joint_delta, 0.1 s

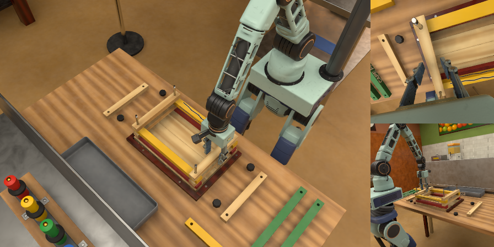R joints 4 28 5 123 -5 30 6, 430 2 112, 0 0 -100, -2 -100 0, 52. Torso joints 401. Base. Camera 940 347 1154, -42 -40 -81, -68 73 -1

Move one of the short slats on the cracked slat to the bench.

R500499500500500501500460 B500500500
